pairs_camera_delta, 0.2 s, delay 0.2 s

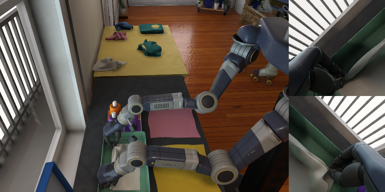R -146 225 1070, 0 80 60, -98 12 -16, 0, tips 18 42 124, 25 55 126, 6 51 124, -10 43 56, -22 42 51. L -136 347 905, 0 80 60, 100 5 -8, 1, tips 15 -33 125, 23 -47 125, 6 -51 126, -10 -40 65, -22 -39 59. Base. Camera 848, 0 -80 -60

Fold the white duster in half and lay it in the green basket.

R: position x=-3 y=+3 z=+2 rotation rx=-0.1 ry=+0.0 rz=+0.1 thumb thumb_x=-2 thumb_y=+12 thumb_z=-5 index index_x=-3 index_y=-9 index_z=-3 middle middle_x=+0 middle_y=-4 middle_z=-2 ring ring_x=+0 ring_y=+0 ring_z=+0 little little_x=+0 little_y=+0 little_z=+0 | L: position x=-3 y=+3 z=+2 rotation rx=+0.0 ry=-0.1 rz=+0.1 grip=-1 thumb thumb_x=+0 thumb_y=-2 thumb_z=+0 index index_x=+1 index_y=-1 index_z=+0 middle middle_x=+0 middle_y=+1 middle_z=+0 ring ring_x=+0 ring_y=+0 ring_z=-1 little little_x=+0 little_y=+0 little_z=-1 | base forward=+0 left=+0 turn_left=+0.0
